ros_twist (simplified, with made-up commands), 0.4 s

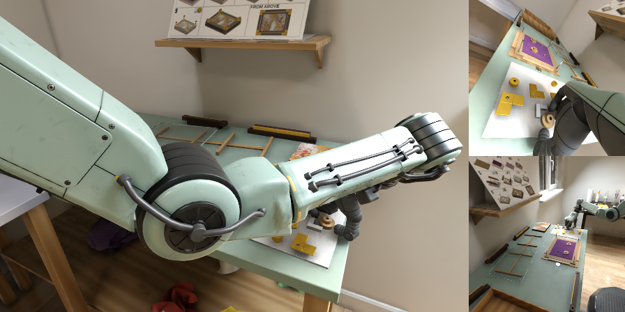R 592 -262 3, 1 0 -100, 44 90 0, 25, tips 22 25 128, 22 87 130, 8 53 89, -13 48 80. Base. Camera 104 -343 411, 76 47 -46, 51 -86 -3

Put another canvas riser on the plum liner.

twist: {linear: {x: 0.001, y: 0.000, z: -0.001}, angular: {x: -0.01, y: 0.01, z: 0.00}}
gripper: {position: 0.019}
thumb: {thumb_x: 0.000, thumb_y: 0.014, thumb_z: -0.001}
index: {index_x: -0.001, index_y: -0.012, index_z: 0.001}
middle: {middle_x: 0.000, middle_y: 0.000, middle_z: 0.000}
ring: {ring_x: 0.000, ring_y: 0.000, ring_z: 0.000}
cmd_vel: {linear: {x: 0.000, y: 0.000}, angular: {z: 0.000}}
